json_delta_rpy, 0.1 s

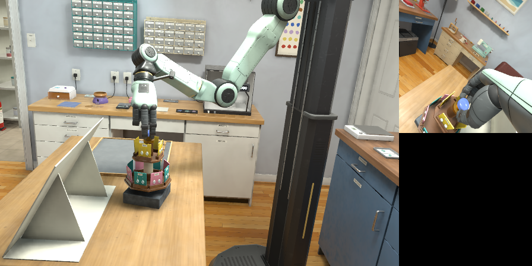R 591 255 247, 0 0 -100, 6 100 0, 26, tips 19 31 149, 31 77 150, 8 76 150, -13 48 80. Base. Camera 639 1329 601, -19 -93 -31, -98 18 6

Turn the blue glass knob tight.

{"arm": {"rotation": {"roll": 0.1, "pitch": -0.2, "yaw": -9.2}, "grip": 0.09, "thumb": {"thumb_x": 0.4, "thumb_y": 5.0, "thumb_z": -0.9}, "index": {"index_x": -0.4, "index_y": -1.8, "index_z": -0.4}, "middle": {"middle_x": 0.0, "middle_y": 1.0, "middle_z": -1.2}, "ring": {"ring_x": 0.0, "ring_y": 0.5, "ring_z": -1.0}}}
